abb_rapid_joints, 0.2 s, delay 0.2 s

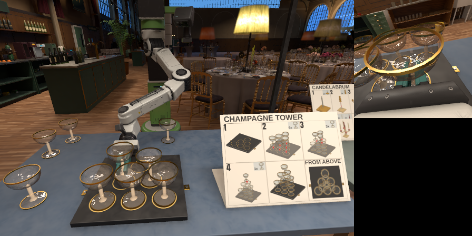R joints -32 68 107 85 9 -57 82, 1009 -94 75, 94 0 -34, 0 -100 0, 15. Torso joints 413. Base. Camera 1528 78 487, -92 5 -38, 6 100 -1
MoveAbsJ [-31.9,67.8,106.9,85.5,8.8,-56.8,81.7], vmax, fine, tool0;
g_MoveTo 15.5;
Set_torso [413.1];
Set_base [0.0,0.0,0.0];

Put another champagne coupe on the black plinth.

MoveAbsJ [-29.9,66.0,106.5,80.2,10.7,-53.9,80.4], vmax, fine, tool0;
g_MoveTo 0.0;
Set_base [0.1,-0.1,0.0];
